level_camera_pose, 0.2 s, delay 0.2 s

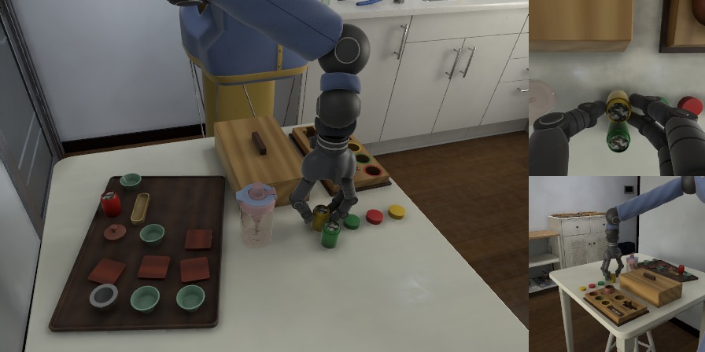R 145 592 617, 1 100 0, 97 -1 24, 31, tips 0 -28 177, 15 27 179, -15 25 178. Camera 636, 2 62 78, 100 -3 0
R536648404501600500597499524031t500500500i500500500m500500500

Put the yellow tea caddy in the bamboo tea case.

R536646404501600500597499524015t500508498i500494498m500497499
